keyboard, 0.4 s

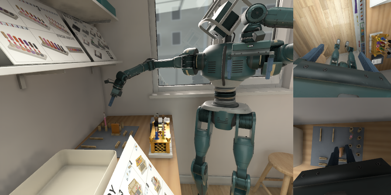R -271 286 1020, -47 88 -4, -10 0 100, 21. L 377 84 579, 0 100 0, -84 0 54, 110. Base. Camera 517, -2 24 97, 100 6 0

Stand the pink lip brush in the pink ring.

R> a57 f35 w40
